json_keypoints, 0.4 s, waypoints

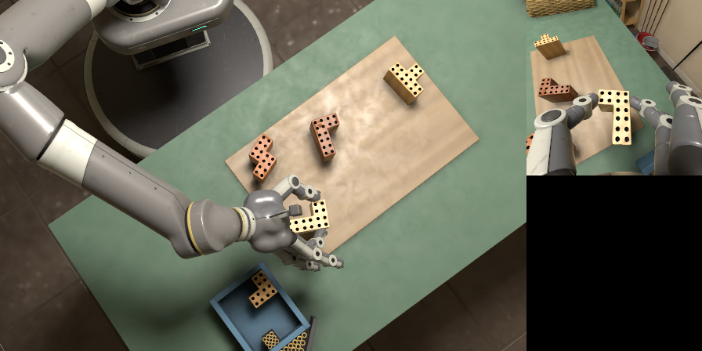R 616 180 161, 12 74 -66, 99 -17 -1, 48, tips 0 -38 175, 30 95 176, 0 34 177, -30 95 176. Base. Camera 675 67 1355, -14 4 -99, 33 94 -1
{"arm": {"points": [601.0, 91.5, 240.9, 582.3, 185.8, 161.4, 649.3, 174.2, 161.0], "thumb": [0.0, -37.8, 175.3], "index": [30.3, 95.0, 176.4], "middle": [0.0, 33.6, 177.2], "ring": [-30.3, 94.6, 176.1]}, "base": [0.0, 0.0, 0.000]}

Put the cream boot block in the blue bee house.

{"arm": {"points": [580.6, 69.4, 250.6, 612.4, 157.9, 171.3, 655.9, 125.6, 171.2], "thumb": [0.0, -10.5, 166.6], "index": [30.3, 94.9, 176.5], "middle": [0.0, -6.5, 161.3]}, "base": [0.5, 0.0, 0.000]}
